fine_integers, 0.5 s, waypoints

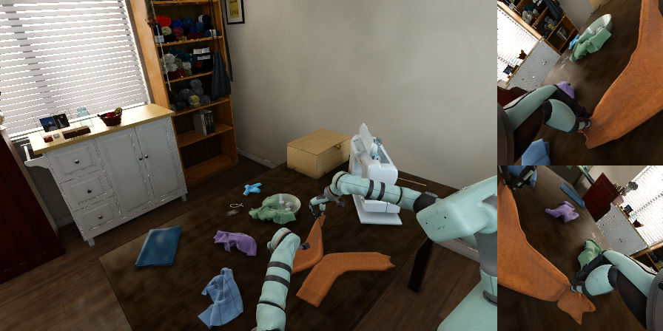R 739 -85 91, 0 0 -100, 83 55 0, 0, tips 11 34 105, 18 39 105, 4 42 105. L 677 182 56, 0 0 -100, -99 13 0, 0, tips 12 -31 105, 18 -40 105, 3 -39 105. Base. Camera 84 600 845, 77 -44 -47, -54 -84 -8
73861,-8544,9115,14855,27645,-31,0,1106,3382,10464,1776,3933,10456,367,4151,10533,67727,18232,5639,-20692,23620,-10,0,1208,-3091,10478,1816,-4015,10487,309,-3946,10479,0,0,0

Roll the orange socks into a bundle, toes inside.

70831,-9578,13615,16836,26541,-44,0,1818,6964,8272,1459,1644,9028,459,2895,9720,66346,17926,8639,-21383,22902,28,0,1765,-6683,8423,1433,-1656,9028,405,-2870,9765,90,0,0
